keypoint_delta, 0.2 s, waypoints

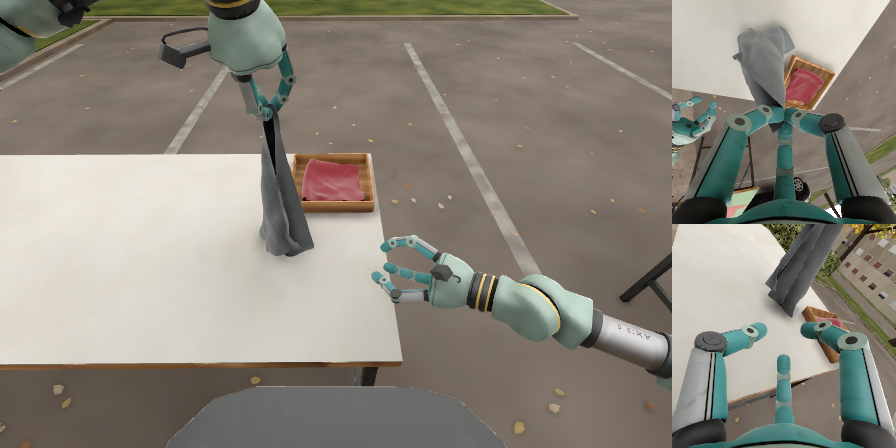R 93 466 358, -84 22 50, 50 -4 86, 45, tips 0 -30 146, 26 15 147, -26 15 147. L -104 215 465, 4 94 34, -80 -17 58, 0, tips 0 8 145, 7 -3 145, -8 -3 145. Base. Head 0 45. Camera 1397, 0 71 71, 100 0 0

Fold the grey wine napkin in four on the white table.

R497509496501489509498494500t500500500i500500500m500500500 L508498496499500497492499503t500493496i488505494m512505493 B500500500 E500500
